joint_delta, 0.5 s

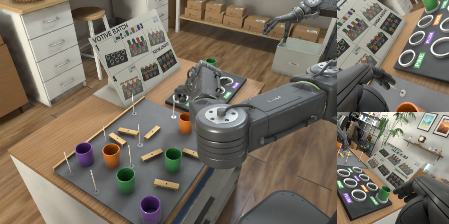R joints 82 71 -84 93 139 -52 -46, 519 -256 187, -3 44 -90, 59 73 34, 81, tips 13 -10 103, 18 89 104, 3 90 105, -11 90 102, -24 88 86. L joints 77 90 -88 132 57 -53 44, 427 315 106, 0 0 -100, -99 16 0, 70, tips 12 2 104, 20 -80 105, 6 -81 105, -8 -34 55, -18 -33 50. Torso joints 633. Base. Camera -129 807 662, 63 -46 -62, -59 -81 1

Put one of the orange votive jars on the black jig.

R500500500500499500501500i500500500 L483523489499492528486501t500500500i500500500m500500500l500500500 B500500500
